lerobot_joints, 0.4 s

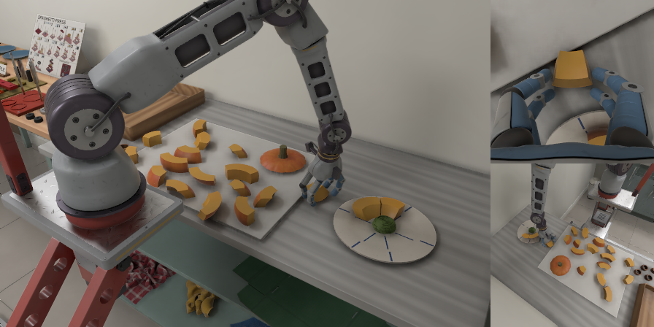R joints 29 61 96 29 23 -32, 725 -247 27, 13 14 -98, 91 -42 6, 61, tips 18 -38 147, 18 39 147, -18 38 147, -18 -38 146. Torso joints 552. Base. Camera -193 -627 751, 69 49 -54, 57 -82 -2
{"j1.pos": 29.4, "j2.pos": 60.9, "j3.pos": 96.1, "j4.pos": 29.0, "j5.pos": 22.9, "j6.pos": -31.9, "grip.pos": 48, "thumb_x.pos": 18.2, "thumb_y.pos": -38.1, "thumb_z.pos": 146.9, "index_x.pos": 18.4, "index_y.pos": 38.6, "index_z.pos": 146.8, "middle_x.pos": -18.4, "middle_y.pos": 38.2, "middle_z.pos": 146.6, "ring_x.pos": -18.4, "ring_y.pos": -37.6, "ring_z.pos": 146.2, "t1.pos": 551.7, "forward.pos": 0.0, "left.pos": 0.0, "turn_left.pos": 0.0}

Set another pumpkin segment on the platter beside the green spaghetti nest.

{"j1.pos": 29.5, "j2.pos": 61.1, "j3.pos": 96.0, "j4.pos": 29.2, "j5.pos": 22.8, "j6.pos": -32.2, "grip.pos": 27, "thumb_x.pos": 18.2, "thumb_y.pos": -22.7, "thumb_z.pos": 144.5, "index_x.pos": 18.4, "index_y.pos": 17.7, "index_z.pos": 143.4, "middle_x.pos": -18.4, "middle_y.pos": 17.6, "middle_z.pos": 143.5, "ring_x.pos": -18.4, "ring_y.pos": -16.9, "ring_z.pos": 143.2, "t1.pos": 551.8, "forward.pos": 0.0, "left.pos": 0.0, "turn_left.pos": 0.0}
